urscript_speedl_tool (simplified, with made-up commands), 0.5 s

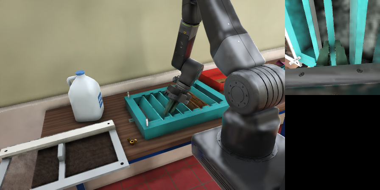R 69 488 768, -55 82 -19, 77 58 27, 10. Base. Camera 533, -4 45 89, 100 9 0

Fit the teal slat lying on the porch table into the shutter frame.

speedl(in_tool([0.000, 0.000, 0.000, 0.00, -0.01, 0.01]), a=5)
rq_move(198)
set_base([0.000, 0.000, 0.000])
